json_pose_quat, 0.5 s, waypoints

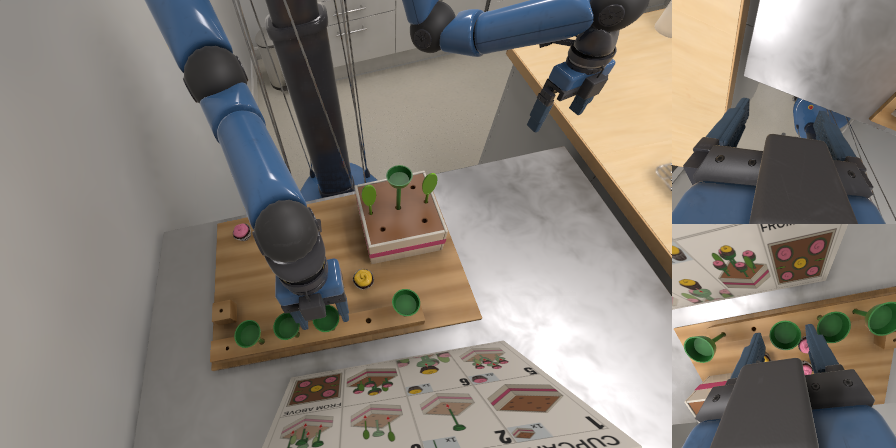R 703 -44 149, 21 0 -98, 0 -100 0, 60. L 376 513 147, 0 0 -100, 21 -98 0, 94. Base. Camera 860 35 697, -52 -5 -86, 15 98 -15
{"right": {"position": [0.703, -0.044, 0.149], "rotation": [0.000, 0.995, -0.001, 0.104], "gripper": 0.060}, "left": {"position": [0.376, 0.513, 0.147], "rotation": [0.001, -0.995, -0.103, 0.000], "gripper": 0.094}, "base": [0.000, 0.000, 0.000]}

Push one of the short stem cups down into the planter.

{"right": {"position": [0.703, -0.045, 0.125], "rotation": [-0.002, 0.994, 0.003, 0.107], "gripper": 0.045}}
